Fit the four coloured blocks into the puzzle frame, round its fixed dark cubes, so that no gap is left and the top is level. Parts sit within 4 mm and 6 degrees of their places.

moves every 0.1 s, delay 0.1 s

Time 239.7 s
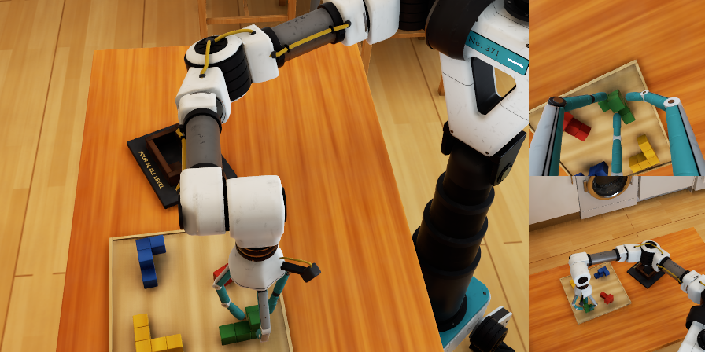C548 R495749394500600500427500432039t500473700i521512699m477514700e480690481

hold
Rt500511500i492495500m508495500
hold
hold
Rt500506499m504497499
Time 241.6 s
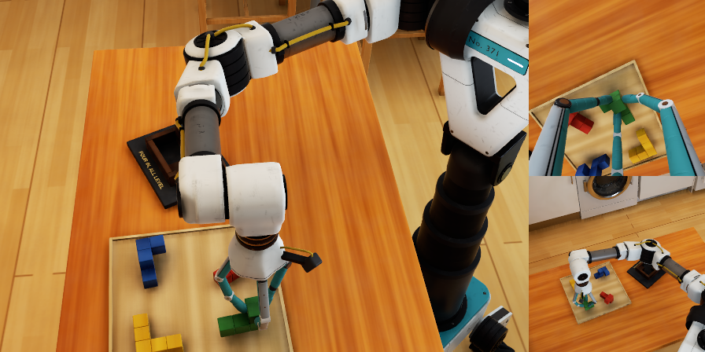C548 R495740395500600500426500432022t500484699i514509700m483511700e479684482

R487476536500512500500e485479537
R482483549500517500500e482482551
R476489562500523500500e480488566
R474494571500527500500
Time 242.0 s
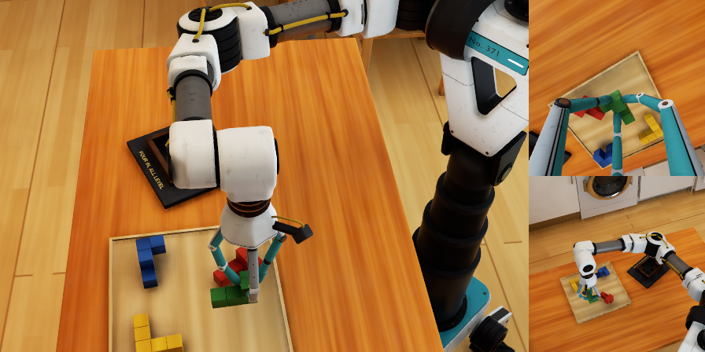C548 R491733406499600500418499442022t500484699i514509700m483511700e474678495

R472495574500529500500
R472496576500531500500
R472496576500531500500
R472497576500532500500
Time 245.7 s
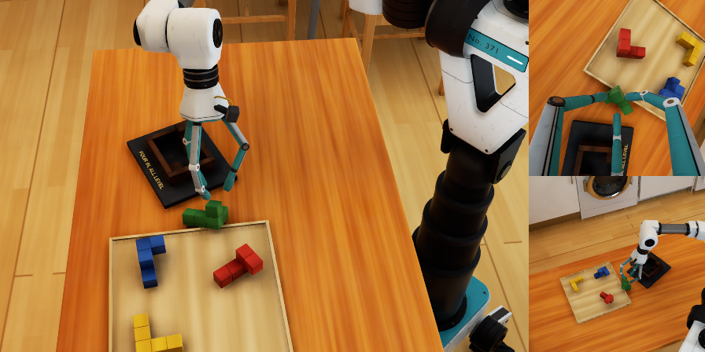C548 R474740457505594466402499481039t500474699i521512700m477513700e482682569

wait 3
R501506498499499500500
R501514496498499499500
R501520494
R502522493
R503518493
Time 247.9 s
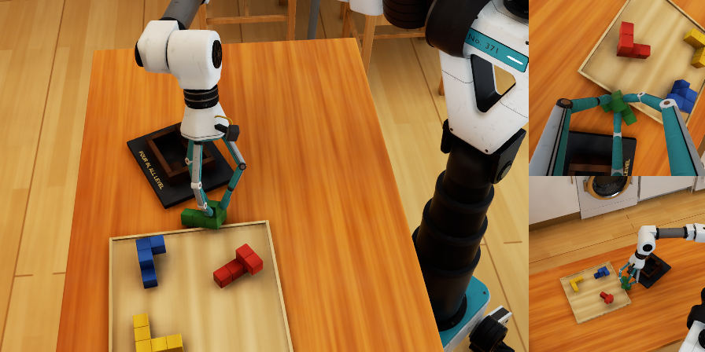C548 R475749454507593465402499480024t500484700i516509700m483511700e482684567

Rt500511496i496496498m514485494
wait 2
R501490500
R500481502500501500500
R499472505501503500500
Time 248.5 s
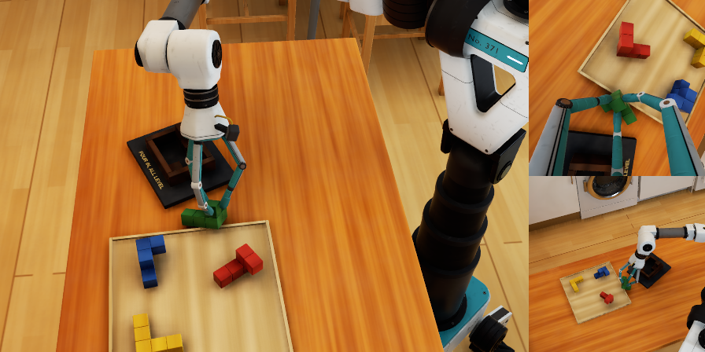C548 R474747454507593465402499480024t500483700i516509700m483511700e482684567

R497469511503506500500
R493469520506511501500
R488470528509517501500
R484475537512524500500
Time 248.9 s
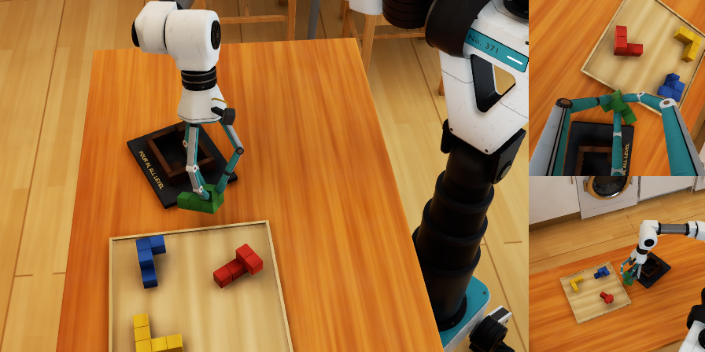C548 R472738459503595468401500489024t500483700i516509700m483511700e483681569

R481480543514529499500
R479484546515532498500
R477486547516533497500
R476488549516533496500
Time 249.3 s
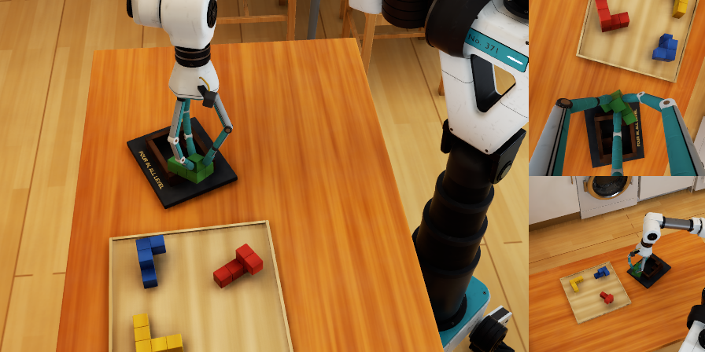C548 R465733473497598483402501521023t500483700i516509700m483511700e484679571

R476490548515531495500
R481494540512525495500
R487498529508517497500
R494501517505510498500
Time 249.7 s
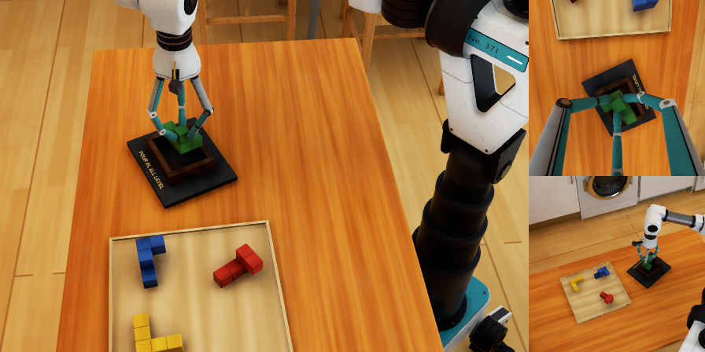C548 R458732487500600496412501548023t500483700i516509700m483511700e485678572

R497502508
R500501503
R501501501
hold
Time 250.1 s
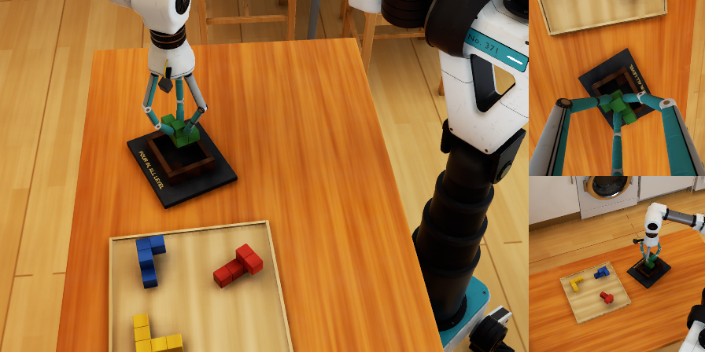C548 R457733489500600499414501551023t500483700i516509700m483511700e485678573

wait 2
R501499500
R501501500501500500500
R501503500503500500500e498498498
R501505499504500500500
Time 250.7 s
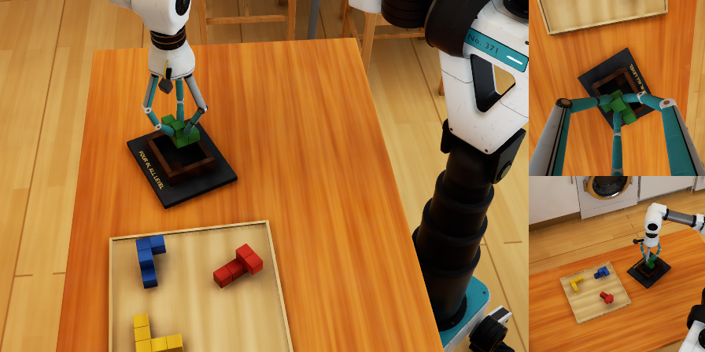C548 R457733490500600499414501551023t500483700i516509700m483511700e485679572

R501506499504501500500
R502506500503501500500
R502506500
R502506500
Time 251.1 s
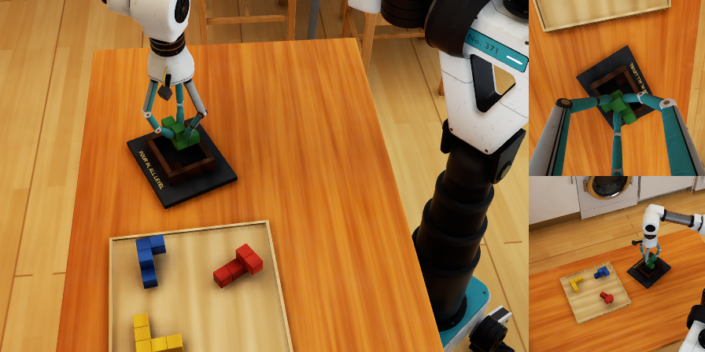C548 R457735490501600503415499552023t500483700i516509700m483511700e484678571

R502506500
R502507500
R502507500
R502507499
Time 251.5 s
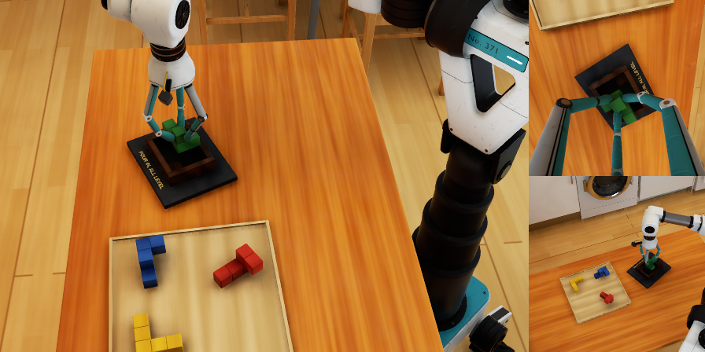C548 R457738490501600504415499552023t500483700i516509700m483511700e484679571

R502506499
R502505499
R502505500
R502504501
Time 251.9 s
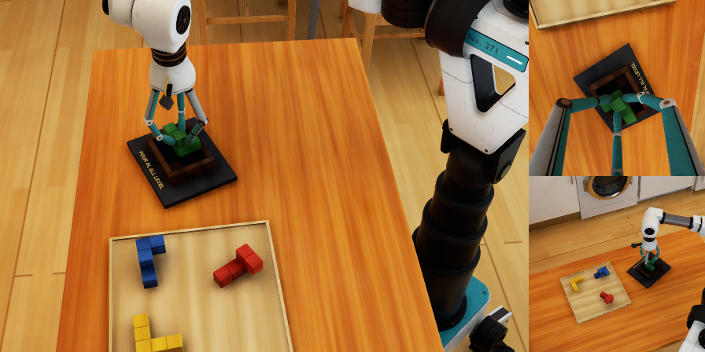C548 R457740490501600503415499552023t500483700i516509700m483511700e484679571

R501504501
R501503501
R501504500
R502505500
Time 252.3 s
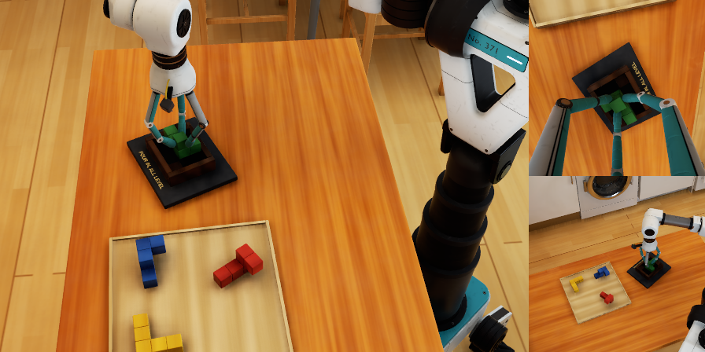C548 R457742490501600503415499552023t500483700i516509700m483511700e484679571

R503506501
R503506501
R502506501
R502507500
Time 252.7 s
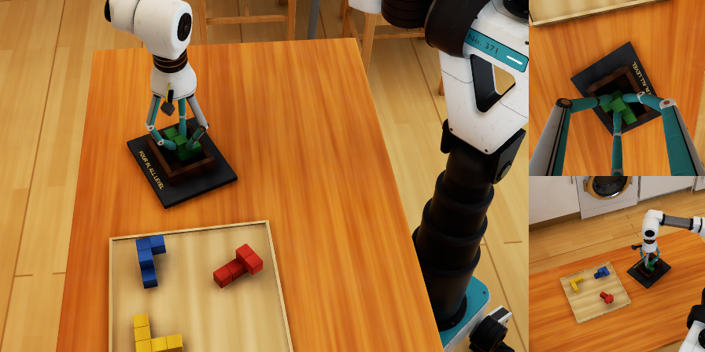C548 R458744490501600503415499552023t500483700i516509699m483511700e484680572

R502507500
R502507500
R502507500
R502506500
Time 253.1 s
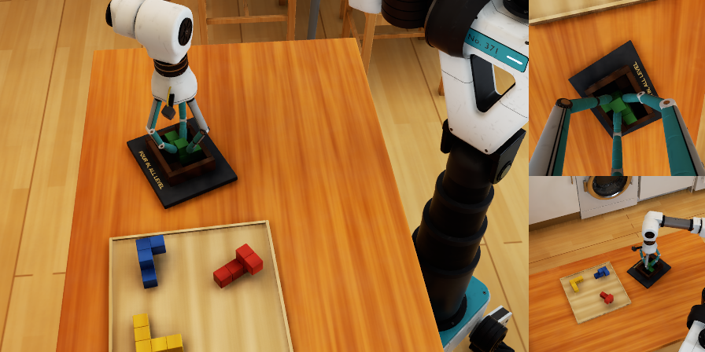C548 R458746490501600503415499552023t500483700i516509699m483511700e484680572

hold
hold
hold
Rt500493500i504502500m496502500
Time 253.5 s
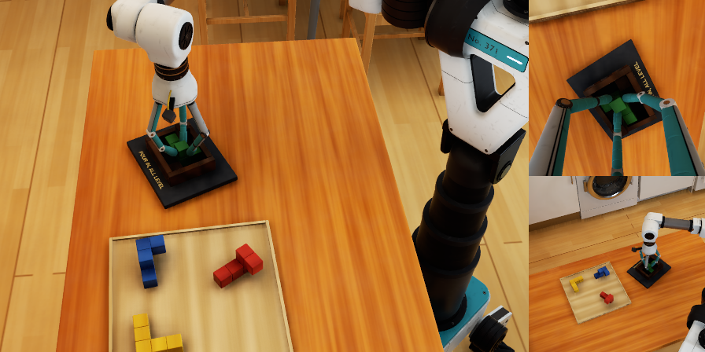C548 R458748490500600503415499552024t500484700i516509699m483511700e484680572

Rt500487499i513508500m492504500
Rm489506500
Rt500488499i510506500m492504500
R501499500t500498501i501500500m499500500
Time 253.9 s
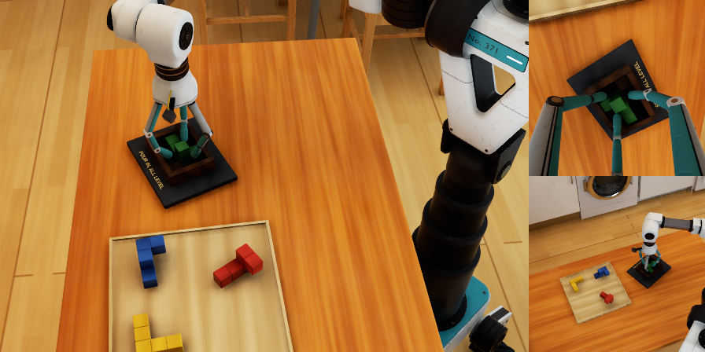C548 R458748490501600503415499552050t500470699i529516700m474516700e484680572

Rt500502501i497498500m503498500
Rt500505500i496498500m504498499
hold
Rt500502500m501499499
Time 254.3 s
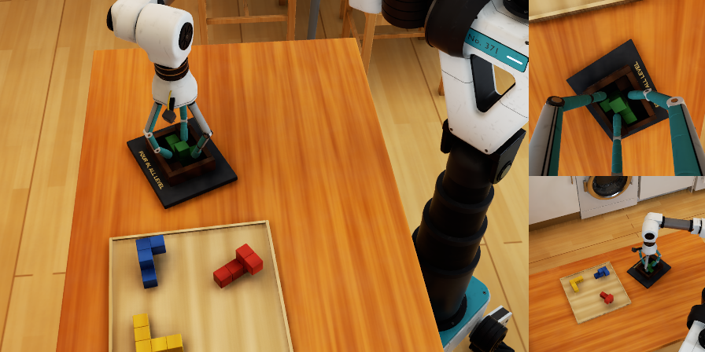C548 R458748490501600503415499552042t500473700i525514700m477513699e484680572

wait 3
R502489498
R503480497500501501500
R506472492499503503500
R510470488498507505500
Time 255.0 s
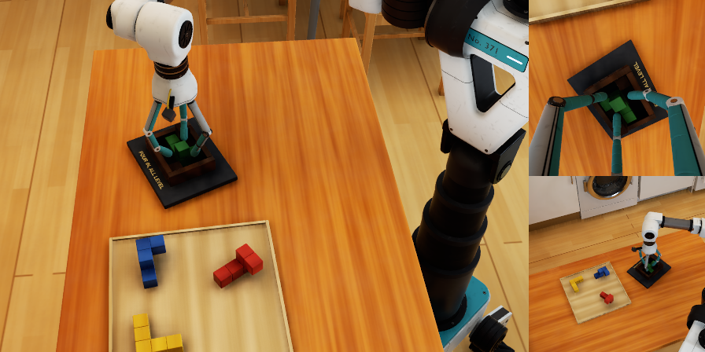C548 R458745490500600503415498552042t500473700i525514700m477513699e484680572

R516472478495513510500
R522475470492518514500
R527481463487523518500
R529486459483526519500
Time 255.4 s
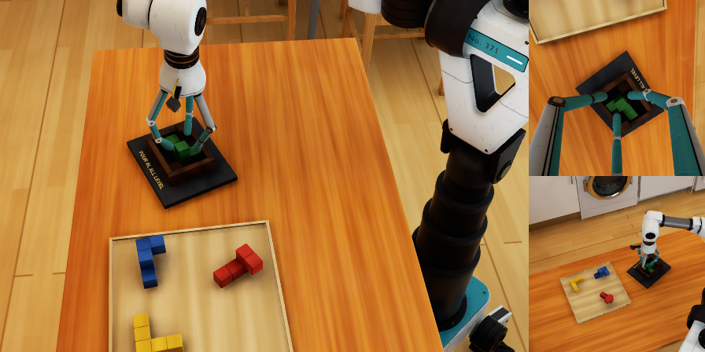C548 R461737483490599499423493563042t500473700i525514700m477513699e483679570

R530491458479527518500
R530493456477529515500e495497492
R531495452476531508500
R532497448475533501500
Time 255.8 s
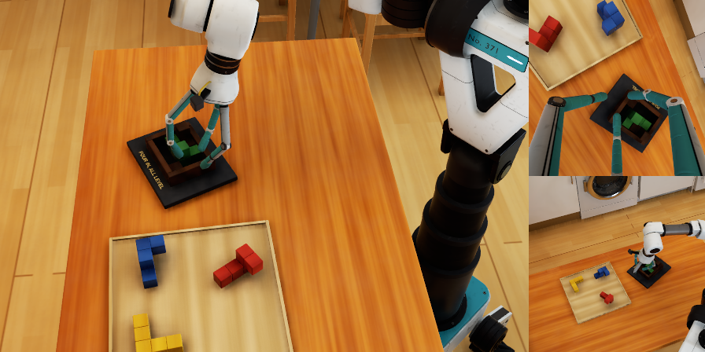C548 R468734469469594485446496584042t500473700i525514700m477513699e481678566

R532498445477535493500
R531500444480535487500
R529500445488534481500
R526501447496532477500
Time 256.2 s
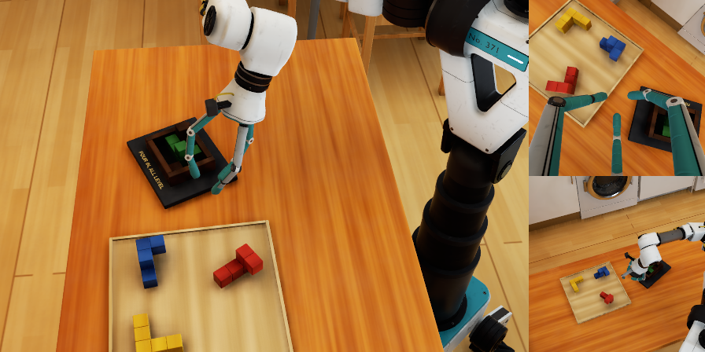C548 R477734452467591475479519596042t500473700i525514700m477513699e475680551

R523503449504530475500
R522504451509529475500e488505425
R522507452513527477500
R521509454514525480500
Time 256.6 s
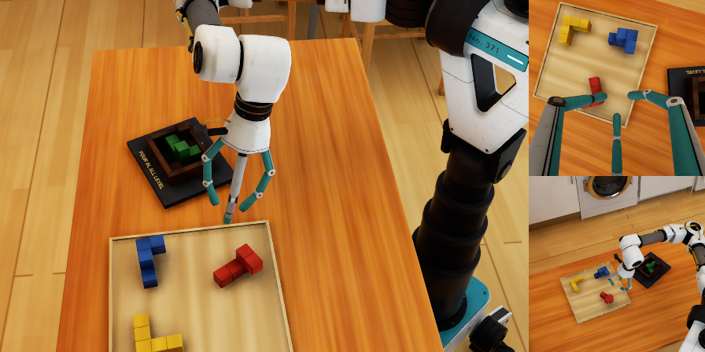C548 R485736437485598486515517597042t500473700i525514700m477513699e470682527

R517509464512518486500
R512508477508512491500
R507506489504506496500
R504504496
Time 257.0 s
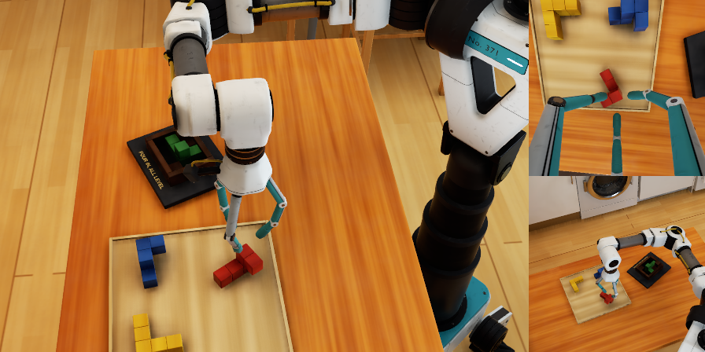C548 R490739427500600500535501594042t500473700i525514700m477513699e471684512

hold
R501501499
hold
hold
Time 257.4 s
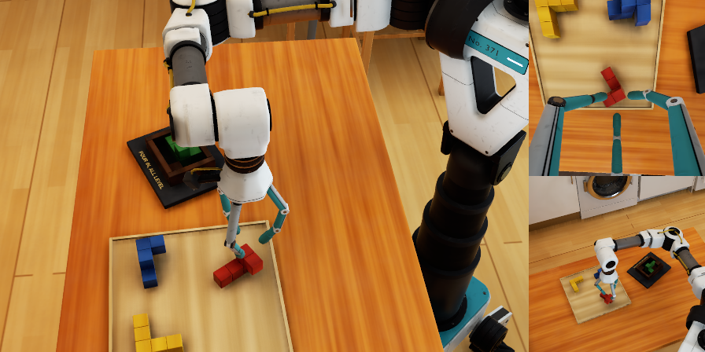C548 R491740427500600500537500593042t500473700i525514700m477513699e471684511

hold
R502507500
R502515500500501500500
R502521500
R502522500
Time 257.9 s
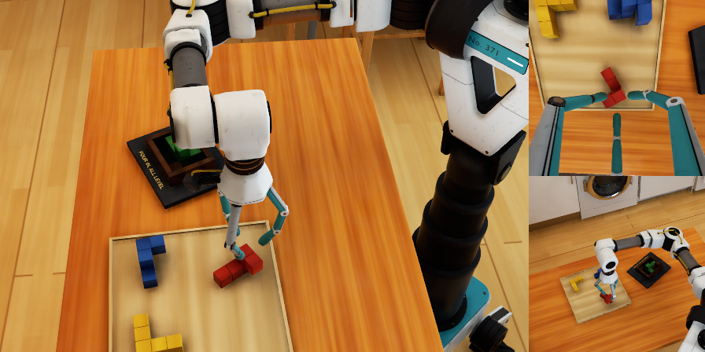C548 R491742427500600500537500593042t500473700i525514700m477513699e471686512

R502519500
R502516500
hold
hold
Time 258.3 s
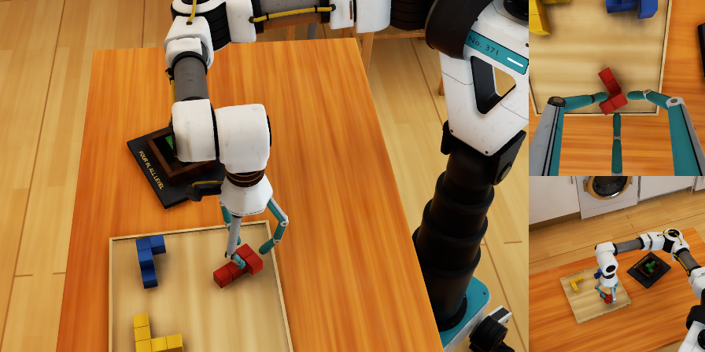C548 R491748427500600500538500593042t500473700i525514700m477513699e471688512

hold
hold
hold
Rt500509500i494497500m509494500
hold
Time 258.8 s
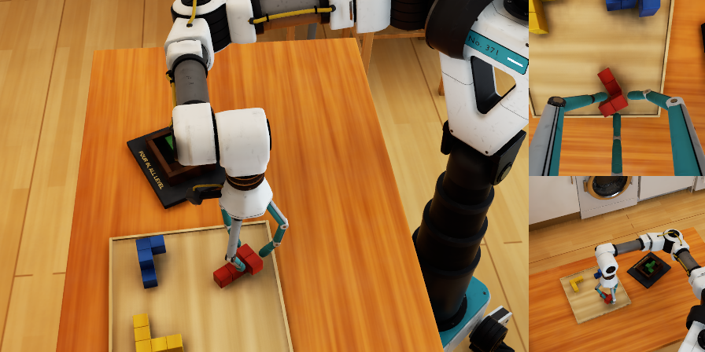C548 R491749427500600500538500593039t500475700i524514700m479512699e471688512

hold
Rt500504499m506497500
Rt500506499i497498500m509495499
Rt500508498i495497499m511493498
Rt500509497i494497499m513490496
Rt500510496i493496498m514488494
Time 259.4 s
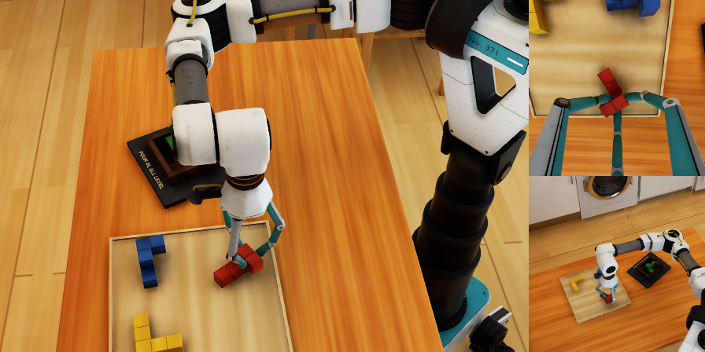C548 R491749427500600500538500593028t500481700i521512700m485510701e471688512

Rt500511496i491496497m514486493
hold
hold
R501493501
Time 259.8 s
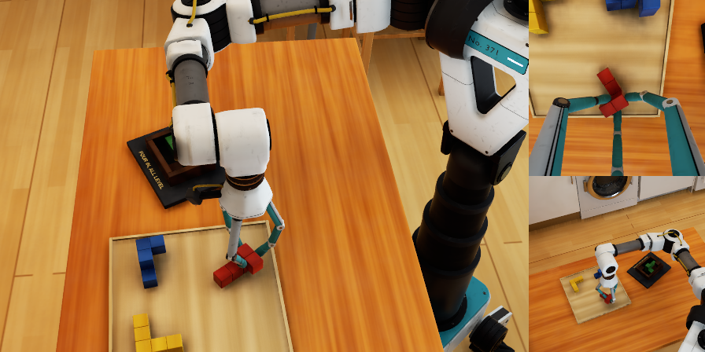C548 R491749427500600500538500593027t500481699i520511700m485510701e471688512

R501487502500499500500
R499482504500498500500
R498481507500497500500
R493482514500493500500
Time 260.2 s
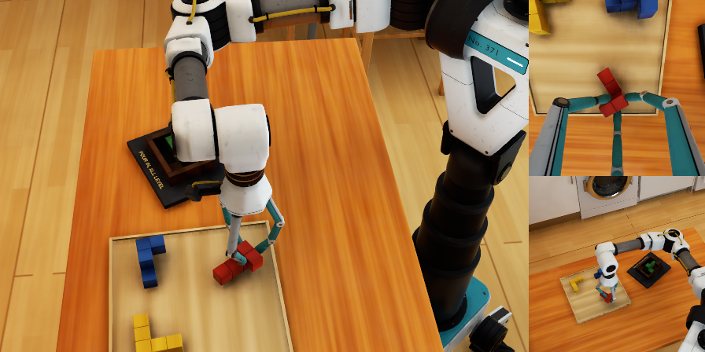C548 R491746427501600500536500593027t500481699i520511700m485509700e471687513

R487483524500489501500
R477484539500481501500
R469483553500473500500
R463483563500466500500
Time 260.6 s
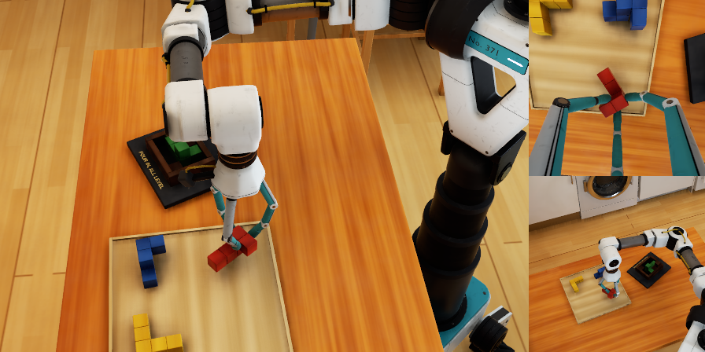C548 R486741435500600500524500597027t500481699i520511700m485509700e470685523

R460483568501462500500
R460483569501460501500
R460482569501459501500
R460482569501459501500e518488566
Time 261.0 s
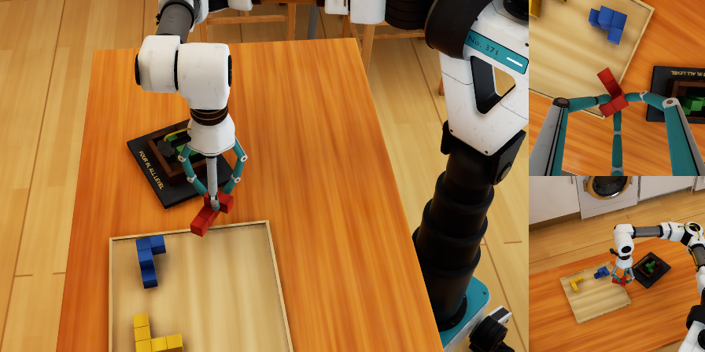C548 R473737455500600500486500599027t500481699i520511700m485509701e473682544

R460482570501458501500
R460482570501459501500
R460483569501460501500
R461485567500463501500
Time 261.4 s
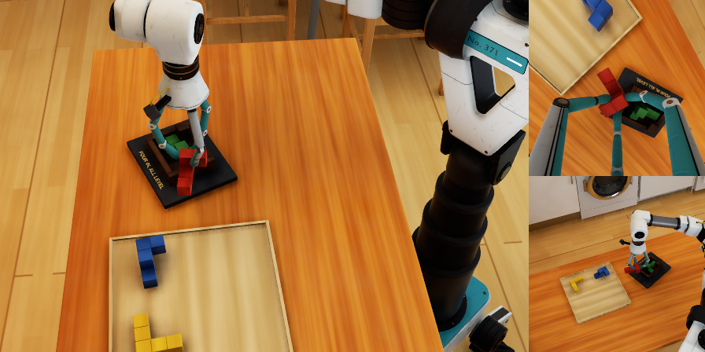C548 R460732476499600500446499584027t500481699i520511700m485509700e479679563

R464489563500466501500
R472496550500474500500
R480503536501481500500
R489508521501489500500
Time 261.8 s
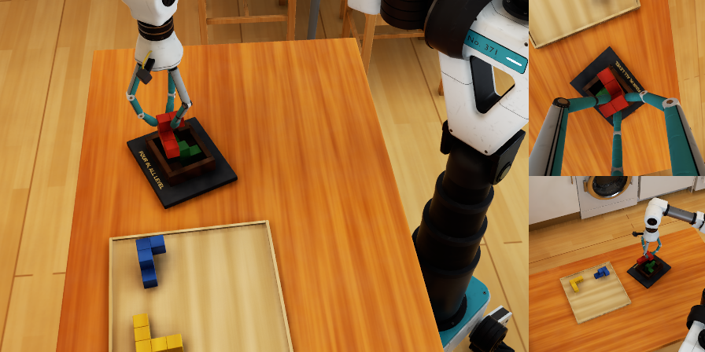C548 R449729495499600499421499561027t500481699i520511700m485509700e486678575

R494510512501494501500
R498510506500497501500
R500509503
R501506501
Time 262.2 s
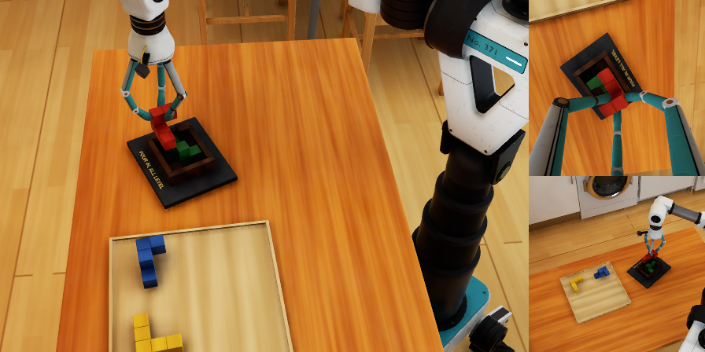C548 R447732499498600500417499555027t500481699i520511700m485509701e488678577

hold
hold
hold
hold
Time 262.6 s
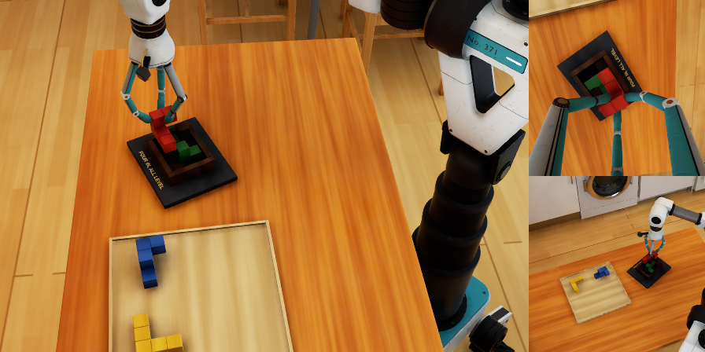C548 R447734499498600500416499555027t500481699i520511700m485509700e488678577

R501500500501499500500
R501502499502498499500
R501504499
R501504499502499499500
R501505500
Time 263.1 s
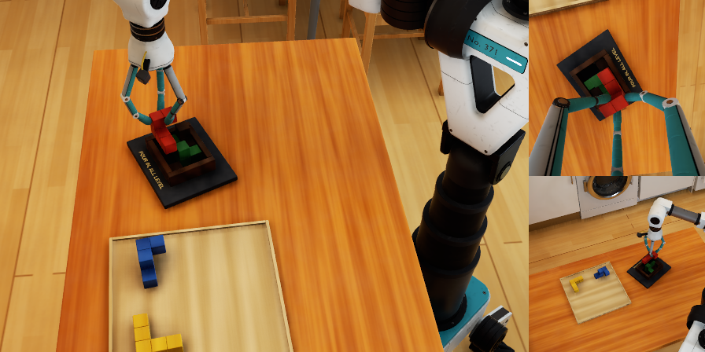C548 R447735499499600502415498553027t500481699i520511700m485509701e487679576

R502505500
R502506500
R503506500
R503506500
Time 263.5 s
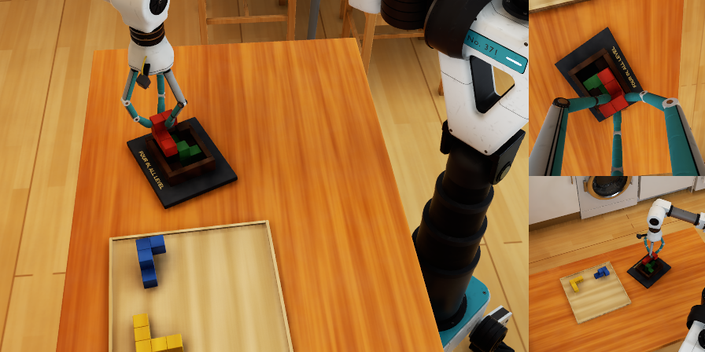C548 R447737499499600502415498553027t500481699i520511700m485509701e487679576

R503506500
R502506500
R502506500
R501505500
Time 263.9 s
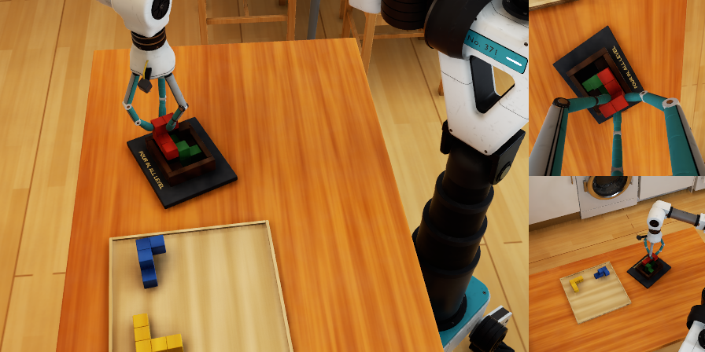C548 R447740499499600502415498553027t500481699i520511700m485509701e487679576

R500504500
R499503500
R500504500
R501505500
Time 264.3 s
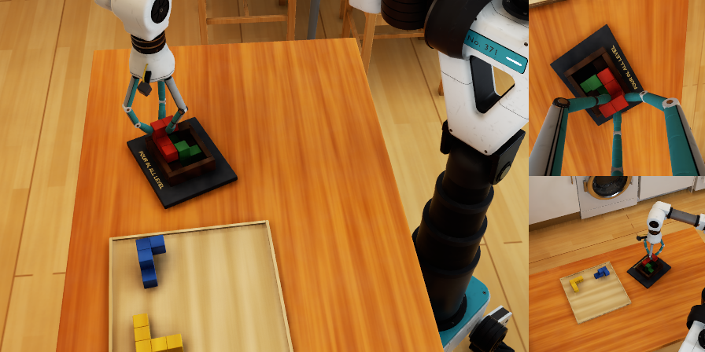C548 R446741499499600502415498553027t500481699i520511700m485509701e487680576

R502505500
R502506500
R503506500
R503507500
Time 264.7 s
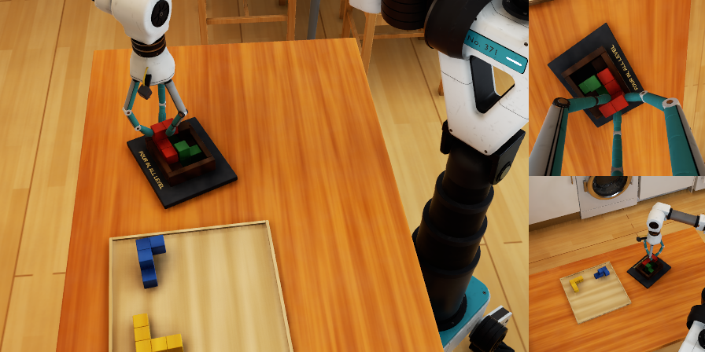C548 R447744499499600502415498553027t500481699i520511700m485509701e487680577

R503507500
R503506500
R502505500
R502505500
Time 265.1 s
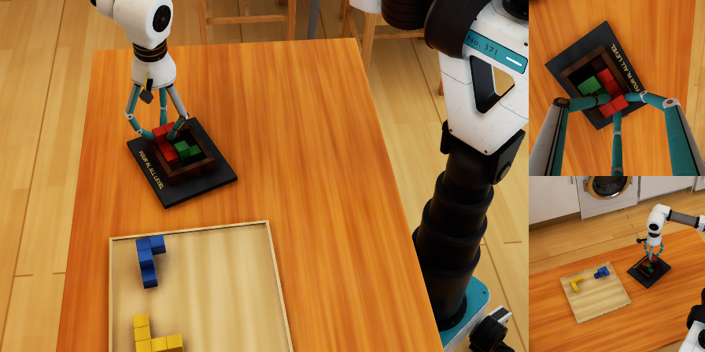C548 R447746499499600502415498553027t500481699i520511700m485510700e488680577

R501505500
R501504500
hold
R501500500
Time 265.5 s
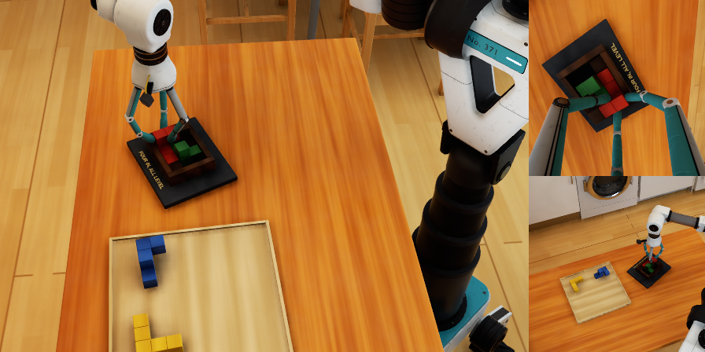C548 R447748499499600502415498553027t500481699i520511699m485509700e488680577

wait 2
Rt500492500i510506500m490506500
Rt500488500i514508500m487508500
Rt500486500i514508500m487508500
Rt500495500i505503500m494503500
